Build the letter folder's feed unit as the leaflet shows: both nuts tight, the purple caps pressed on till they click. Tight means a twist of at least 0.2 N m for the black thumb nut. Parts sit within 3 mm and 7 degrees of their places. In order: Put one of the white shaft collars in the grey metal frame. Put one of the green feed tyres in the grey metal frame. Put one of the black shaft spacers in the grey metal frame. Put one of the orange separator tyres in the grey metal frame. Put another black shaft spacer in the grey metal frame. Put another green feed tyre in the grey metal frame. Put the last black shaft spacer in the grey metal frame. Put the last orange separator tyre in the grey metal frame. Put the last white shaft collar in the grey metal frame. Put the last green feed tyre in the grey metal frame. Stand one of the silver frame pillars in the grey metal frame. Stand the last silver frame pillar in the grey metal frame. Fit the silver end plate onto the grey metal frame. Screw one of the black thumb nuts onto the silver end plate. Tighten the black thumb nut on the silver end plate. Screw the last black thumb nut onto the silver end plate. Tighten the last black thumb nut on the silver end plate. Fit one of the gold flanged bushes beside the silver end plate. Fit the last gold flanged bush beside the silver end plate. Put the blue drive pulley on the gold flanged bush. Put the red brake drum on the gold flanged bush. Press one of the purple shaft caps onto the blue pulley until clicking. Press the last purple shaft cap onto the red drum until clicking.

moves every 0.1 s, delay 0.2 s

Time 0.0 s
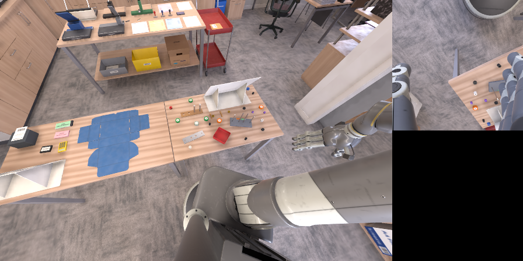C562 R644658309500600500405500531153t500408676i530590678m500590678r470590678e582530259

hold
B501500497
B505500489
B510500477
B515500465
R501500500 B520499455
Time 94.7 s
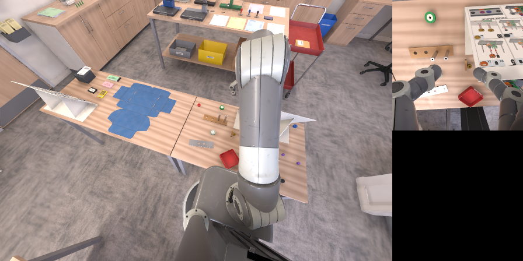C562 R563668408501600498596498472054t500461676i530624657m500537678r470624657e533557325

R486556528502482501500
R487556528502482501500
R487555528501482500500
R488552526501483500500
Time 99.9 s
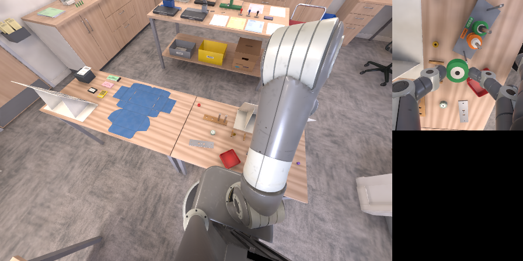C562 R605682330499600499463498407035t500469676i530601674m500528678r470600673e543540308

R516517470500518500500r500502499
R508514483500510500500i500502499r500502499
R503508494i500502499
R500502499
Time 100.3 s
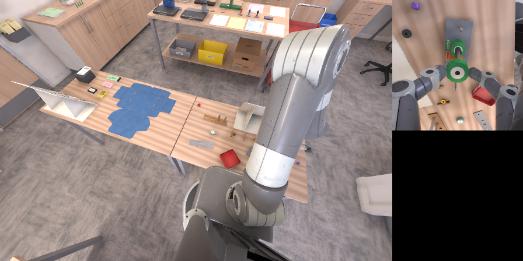C562 R613690317498600499437498422035t500469676i530602673m500528678r470602673e551544313

hold
hold
hold
R500502501
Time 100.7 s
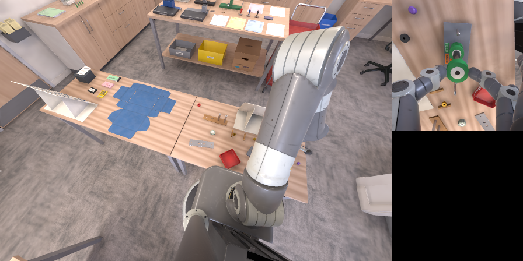C562 R613690316499600499437498422035t500469676i530603672m500528678r470602673e552545313

R500504501
R501505500
R501505500
R500505500
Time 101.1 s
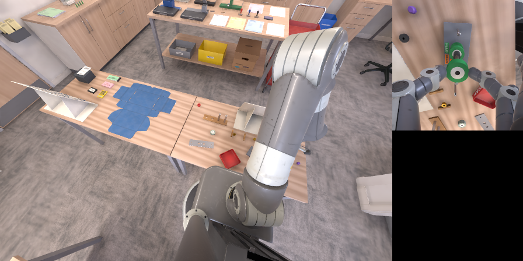C562 R613692316499600499437498422035t500469676i530603672m500528678r470602673e552546314

R499505500
hold
hold
hold
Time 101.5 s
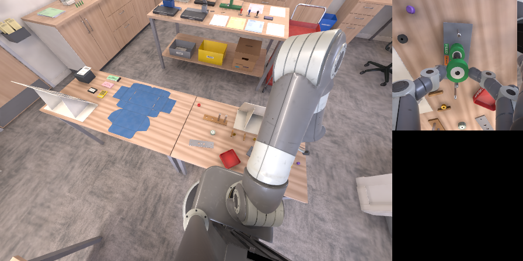C562 R613694317499600499437498422035t500469676i530603672m500528678r470602673e553547315

R500506500
R500512500
R500518500
R500521500
